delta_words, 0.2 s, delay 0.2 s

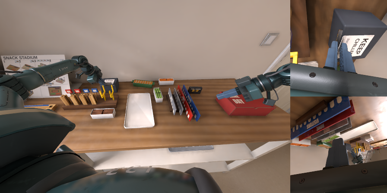R 361 300 357, -65 71 28, -40 0 -92, 0. L -303 381 600, 25 90 36, -5 -36 93, 7. Base. Head 27 40. Camera 476, 0 64 77, 100 0 0

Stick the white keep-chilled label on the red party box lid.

R right 0 L down 3 near 5 tipnear 1 close 7 B500500500
